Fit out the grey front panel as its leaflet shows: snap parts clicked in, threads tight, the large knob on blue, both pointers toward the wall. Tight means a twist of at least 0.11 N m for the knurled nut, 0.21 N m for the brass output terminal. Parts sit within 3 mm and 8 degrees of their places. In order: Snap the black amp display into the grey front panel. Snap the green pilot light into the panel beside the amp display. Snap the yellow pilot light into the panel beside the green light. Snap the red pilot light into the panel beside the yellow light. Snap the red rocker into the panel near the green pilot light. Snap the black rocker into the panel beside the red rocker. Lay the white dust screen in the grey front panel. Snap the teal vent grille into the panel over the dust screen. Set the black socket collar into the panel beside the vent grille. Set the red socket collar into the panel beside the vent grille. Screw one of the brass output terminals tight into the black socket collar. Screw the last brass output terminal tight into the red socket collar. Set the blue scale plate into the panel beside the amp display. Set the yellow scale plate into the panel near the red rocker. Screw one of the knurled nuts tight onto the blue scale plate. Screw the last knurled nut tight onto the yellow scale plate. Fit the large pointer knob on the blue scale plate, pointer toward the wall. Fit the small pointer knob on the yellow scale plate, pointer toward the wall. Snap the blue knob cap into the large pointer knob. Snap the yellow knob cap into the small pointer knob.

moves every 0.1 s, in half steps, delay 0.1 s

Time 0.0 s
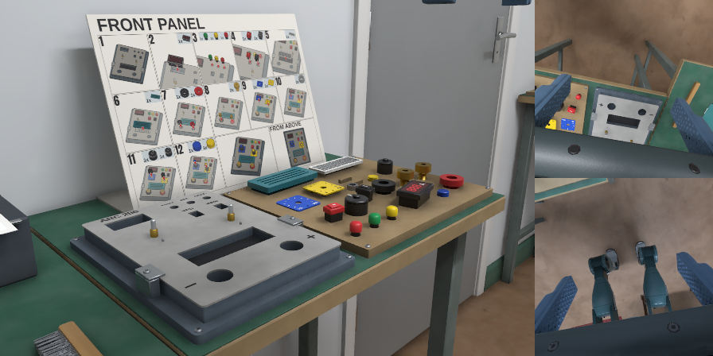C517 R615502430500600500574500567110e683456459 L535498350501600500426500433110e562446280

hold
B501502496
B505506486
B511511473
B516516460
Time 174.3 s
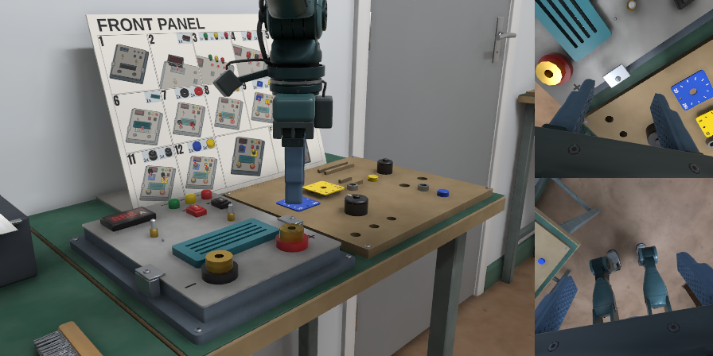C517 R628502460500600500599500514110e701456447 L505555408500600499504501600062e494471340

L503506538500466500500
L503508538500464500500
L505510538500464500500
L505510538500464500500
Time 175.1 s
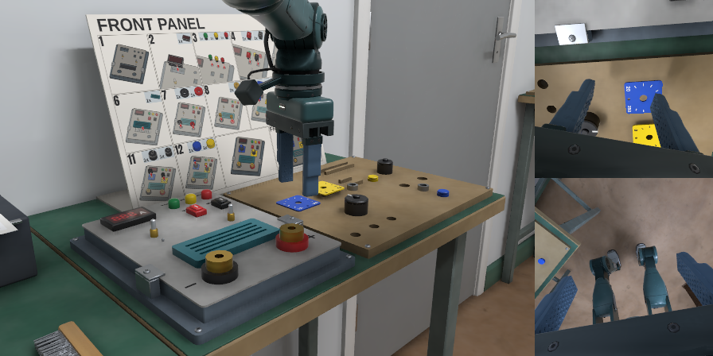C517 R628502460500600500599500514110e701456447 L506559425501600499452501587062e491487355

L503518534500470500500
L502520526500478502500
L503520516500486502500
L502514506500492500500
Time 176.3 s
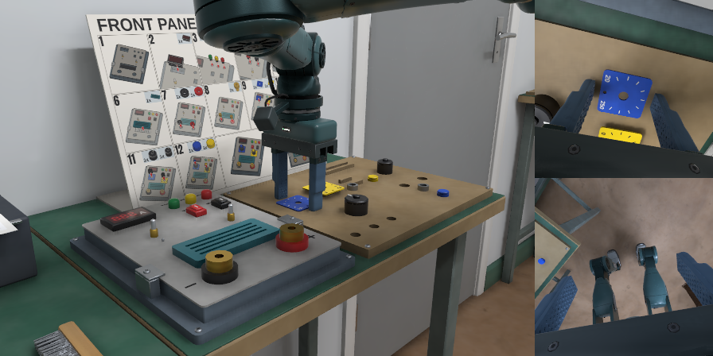C517 R628502460500600500599500514110e701456447 L507568432500600499433501574062e491494361

hold
L500502500500500500460
L500502500500500500460
L500502502500500500460
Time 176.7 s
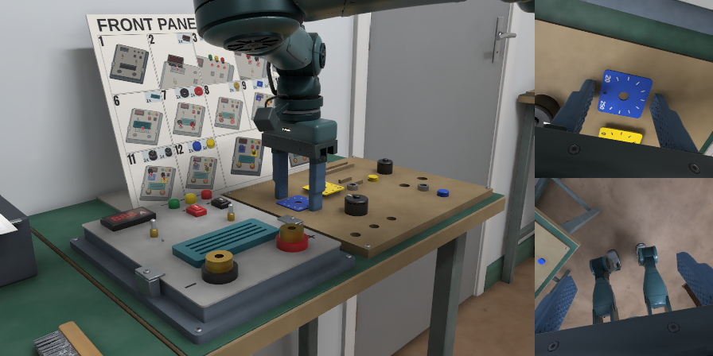C517 R629502460500600500599500514110e701456447 L507568432500600500433500574052e491494361

L500502500500500500460
L500502500500500500490
L500502500498500500490
L500502500500500500490
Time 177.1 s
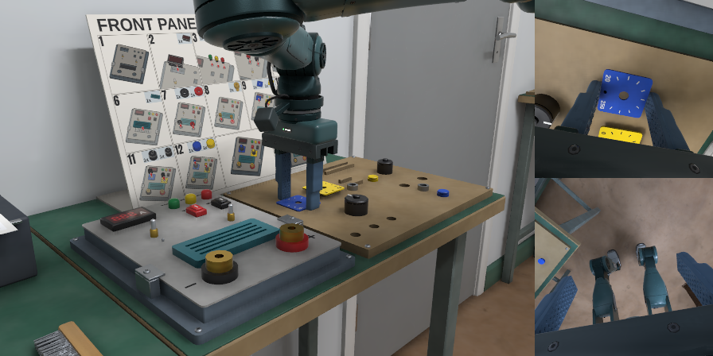C517 R628502460500600500599500514110e701456447 L507568432500600499433501574050e491494361

L500502500500500500500
hold
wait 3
L491480493
L481458483
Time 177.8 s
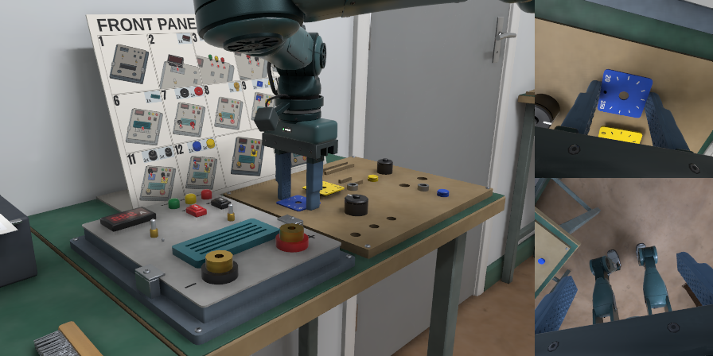C517 R628503460500600500599500514110e701456447 L506566431500600499433501574050e491493360

L461448467
L442452450
L429464439
L423474436
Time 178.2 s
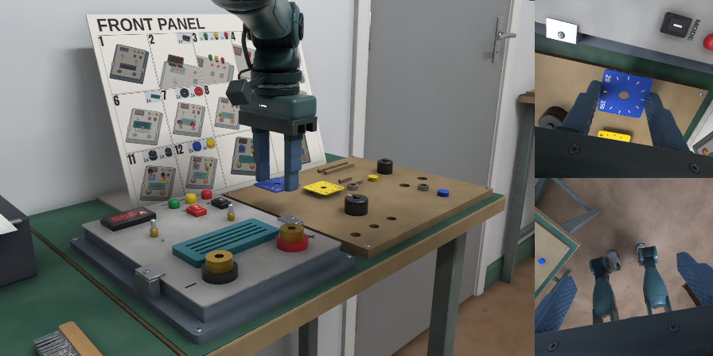C517 R628502460500600500599500514110e701456447 L495556421500600499433501574050e491480349

L423482434e514450451
L423488432
L421492432
L423496434
